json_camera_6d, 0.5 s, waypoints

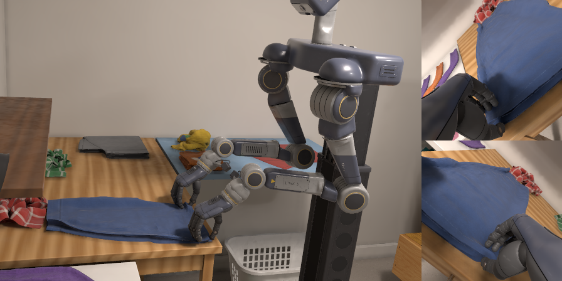R -89 220 1622, -16 96 24, -90 -4 -44, 17, tips 15 29 125, 21 60 126, 4 60 125, -13 60 121, -27 61 109. L -24 283 1418, -16 95 26, 98 12 18, 29, tips 15 -18 125, 21 -62 125, 4 -61 125, -12 -60 122, -28 -63 109. Base. Camera 1493, 9 -96 -27
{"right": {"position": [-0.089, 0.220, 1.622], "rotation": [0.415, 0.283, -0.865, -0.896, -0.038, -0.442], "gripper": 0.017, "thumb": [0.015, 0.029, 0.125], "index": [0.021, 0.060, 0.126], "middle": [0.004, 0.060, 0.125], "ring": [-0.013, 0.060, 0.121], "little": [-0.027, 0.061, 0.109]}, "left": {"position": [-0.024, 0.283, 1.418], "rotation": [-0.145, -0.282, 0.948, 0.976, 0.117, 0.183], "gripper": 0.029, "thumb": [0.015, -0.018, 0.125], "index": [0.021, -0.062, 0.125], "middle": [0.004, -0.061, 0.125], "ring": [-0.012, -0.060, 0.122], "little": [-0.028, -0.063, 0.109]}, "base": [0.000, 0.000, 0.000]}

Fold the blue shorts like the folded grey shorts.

{"right": {"position": [-0.095, 0.224, 1.620], "rotation": [0.415, 0.283, -0.865, -0.897, -0.032, -0.441], "gripper": 0.000, "thumb": [0.015, 0.040, 0.124], "index": [0.021, 0.048, 0.125], "middle": [0.004, 0.051, 0.125], "ring": [-0.013, 0.050, 0.122], "little": [-0.028, 0.049, 0.110]}, "left": {"position": [-0.030, 0.287, 1.418], "rotation": [-0.144, -0.281, 0.949, 0.977, 0.113, 0.182], "gripper": 0.017, "thumb": [0.016, -0.021, 0.124], "index": [0.021, -0.051, 0.126], "middle": [0.004, -0.052, 0.125], "ring": [-0.012, -0.050, 0.122], "little": [-0.028, -0.052, 0.109]}, "base": [0.000, 0.000, 0.000]}
